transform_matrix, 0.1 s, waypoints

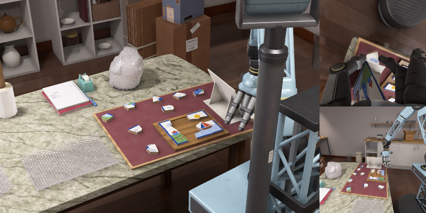R 451 -293 822, 1 3 -100, -20 98 2, 34, tips 0 -31 176, 30 113 167, 0 26 178, -30 116 165. Base. Camera -690 913 1878, 70 -48 -53, -57 -82 -2
matrix: -0.980 -0.198 0.005 0.451 -0.198 0.980 0.026 -0.293 -0.010 0.024 -1.000 0.822; gripper: 0.034; thumb: 0.000 -0.031 0.176; index: 0.030 0.113 0.167; middle: 0.000 0.026 0.178; ring: -0.030 0.116 0.165
base: 0.000 0.000 0.000

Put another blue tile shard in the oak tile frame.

matrix: -0.980 -0.198 0.004 0.448 -0.198 0.980 0.026 -0.280 -0.009 0.024 -1.000 0.845; gripper: 0.019; thumb: 0.000 -0.027 0.175; index: 0.030 0.116 0.165; middle: 0.000 0.020 0.177
